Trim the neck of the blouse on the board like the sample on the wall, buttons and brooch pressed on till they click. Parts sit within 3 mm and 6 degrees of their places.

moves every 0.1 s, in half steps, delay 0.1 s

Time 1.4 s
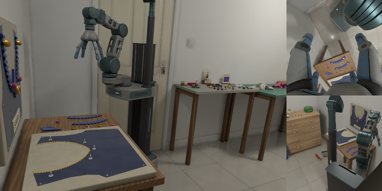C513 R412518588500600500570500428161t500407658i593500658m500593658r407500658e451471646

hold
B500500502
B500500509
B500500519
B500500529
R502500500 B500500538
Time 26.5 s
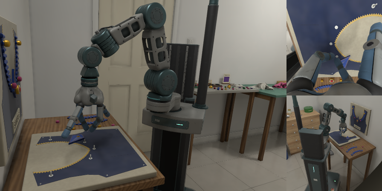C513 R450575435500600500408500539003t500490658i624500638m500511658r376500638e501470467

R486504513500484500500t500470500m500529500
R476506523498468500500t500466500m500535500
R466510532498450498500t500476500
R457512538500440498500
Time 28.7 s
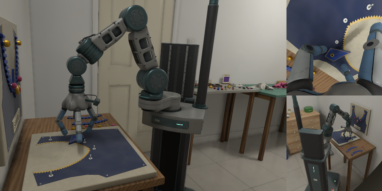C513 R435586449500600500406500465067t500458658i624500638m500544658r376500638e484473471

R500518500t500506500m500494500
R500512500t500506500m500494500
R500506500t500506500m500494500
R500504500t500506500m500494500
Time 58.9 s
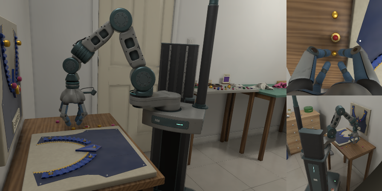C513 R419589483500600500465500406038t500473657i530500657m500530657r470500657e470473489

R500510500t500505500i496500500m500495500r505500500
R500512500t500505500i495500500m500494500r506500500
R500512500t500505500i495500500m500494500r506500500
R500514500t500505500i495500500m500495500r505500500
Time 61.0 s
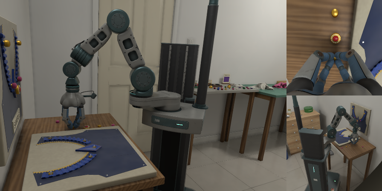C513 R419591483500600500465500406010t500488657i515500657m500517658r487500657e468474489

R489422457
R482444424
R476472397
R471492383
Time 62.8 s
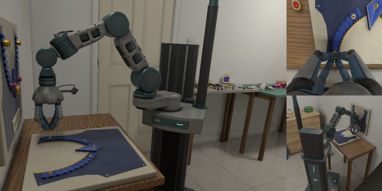C513 R409579443500600500464500407010t500488657i515500657m500516658r487500657e467479471

R500534502i494501497r506501497
R500540502i494501497r506501497
R500534500i494501497r506501497
R500528500i494501497r506501497
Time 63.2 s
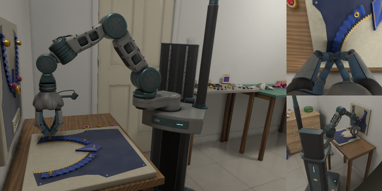C513 R409585444500600500464500407010t500488657i515500657m500516659r487500657e465481470

R500524500
R500522500
R500526500
R500532500
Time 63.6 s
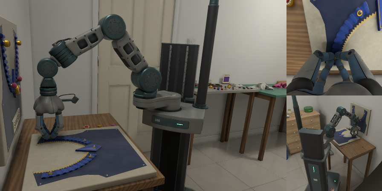C513 R409588444499600500464500407010t500487658i515500657m500516658r487500657e463482469

R500534500
R500526498
R500514498
R500504498
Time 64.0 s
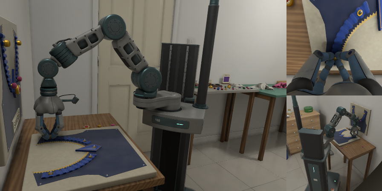C513 R409588444499600499464499407010t500487657i516500657m500516658r487500656e463482469

R500498498
R500496498
hold
hold
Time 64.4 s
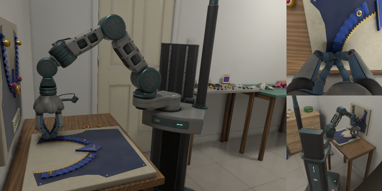C513 R409588444500600500464500407010t500487658i515500657m500516658r487500656e463482470

hold
R500510500m500490495r506500497
R500520500
R500526500
R500532500i493500497
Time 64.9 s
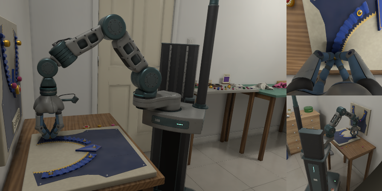C513 R409588444499600500464500407009t500487658i515500657m500515658r488500656e463482469

R500536500
R500538500
R500540500
R500536498
R502526498
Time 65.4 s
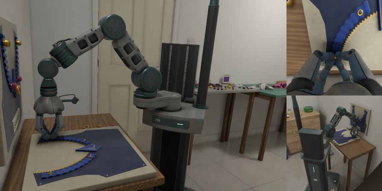C513 R409589444499600499464499407010t500487657i517500657m500516658r488500656e463483469

R502514498
R502504498
R502496500
hold
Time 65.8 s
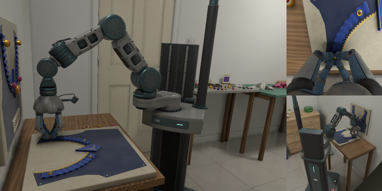C513 R409588444500600500464500407010t500487658i516500657m500516658r488500656e463482469

R500498500
hold
hold
hold
R500498500
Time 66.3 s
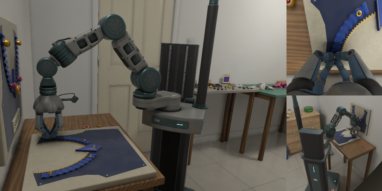C513 R409587444500600500464500407009t500488657i515500657m500515658r489500656e463482470

R500498500
R500498500
R500498500r505500498
R500498500t500503501i499500502m500497501r501500502
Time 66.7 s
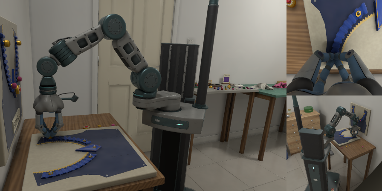C513 R409587444500600500464500407004t500489657i512500655m500512657r489500655e464482470

Rt500504501
Rt500505500i498500501m500496500r502500501
Ri495500500m500494499r505500500
Ri494500500r506500500
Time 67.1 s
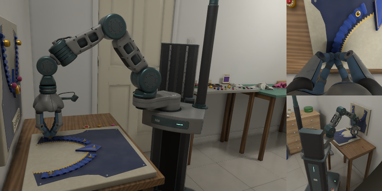C513 R409586444500600500464500407003t500490659i513500658m500512659r488500658e464482470

R500496502t500490498i508500499m500509498r491500499
R499484504t500476499i521500498m500521498r479500498
R493476524t500479498i520500498r479500498
R483474557t500487499
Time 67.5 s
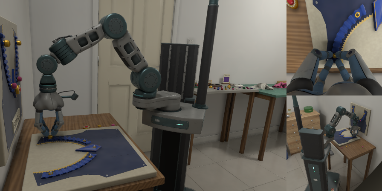C513 R409584444500600500464500407029t500475658i523500658m500523658r478500658e464481470

R474482591i506500500
R467490613
R465498624
R464500628
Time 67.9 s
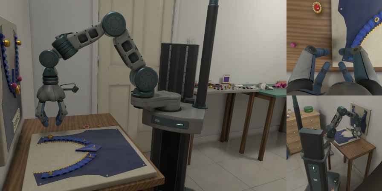C513 R403581464500600500464500407046t500468657i532500657m500532657r468500657e463479479

R464500628
R464500628
R467508617
R472522600
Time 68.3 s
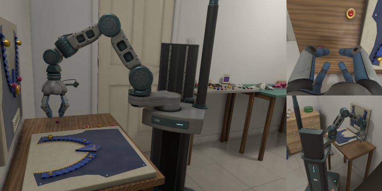C513 R396581491500600500464500407046t500468657i532500657m500532657r467500657e458478493

R480530570
R491534535
R498526509
hold
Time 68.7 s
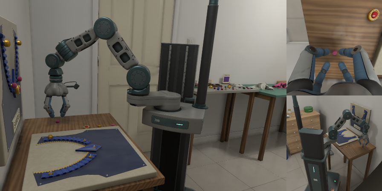C513 R392587503500600500464500407046t500468657i532500657m500532657r467500657e452481501

R500502498
hold
hold
R502514498t500504500i495500500m500495500r504500500
R502528498
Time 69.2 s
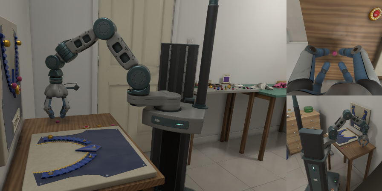C513 R392588503500600500464500407046t500468657i532500657m500532657r467500657e452482501

R502532498t500504500m500495500r504500500
R500526500t500504500i495500500m500495500r504500500
R500518500t500504500i495500500m500495500r504500500
R500512500t500504500i495500500m500495500r504500500
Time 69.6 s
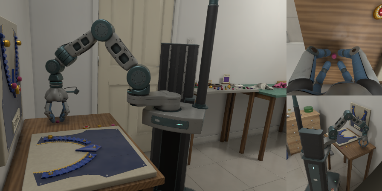C513 R393594502500600500464500407036t500472657i527500657m500527657r472500657e449484501

R500506500t500504500i495500500m500495500r504500500
R500504500t500504500i495500500m500495500r504500500
R500502500t500504500i495500500m500495500r504500500
Rt500504500i495500500m500495500r504500500
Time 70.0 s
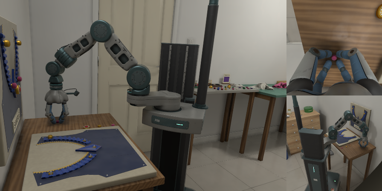C513 R392595502500600500464500407025t500477657i521500657m500521657r476500657e449485501

Rt500504500i495500500m500495500r504500500
R500504502t500504500i495500500m500495500r504500500
Rt500505500i495500500m500495500r504500500
Rt500505500i495500500m500495500r504500500
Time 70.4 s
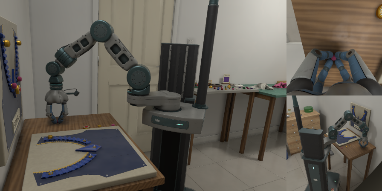C513 R392595502500600500464500407015t500482657i516500657m500516657r481500657e449485501

Rt500499500i500500499m500500499r505500500
Rt500504497i493500496m500493496r506500497
Rt500505497i491500495m500491495r507500496
R502500500i491500496
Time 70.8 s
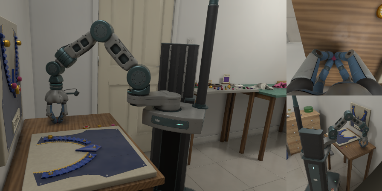C513 R392595502500600500464500407012t500484657i514500657m500515657r484500657e449485501

R502490500
R500470498i493500497
R500446498m500493497
R513428483
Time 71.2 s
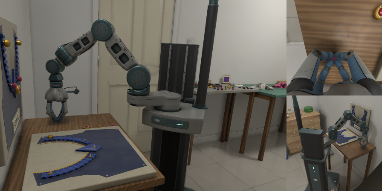C513 R392591502500600500464500407011t500484657i514500657m500514657r483500657e450484501

R536422460
R559438432e572462454
R577468410
R585492398
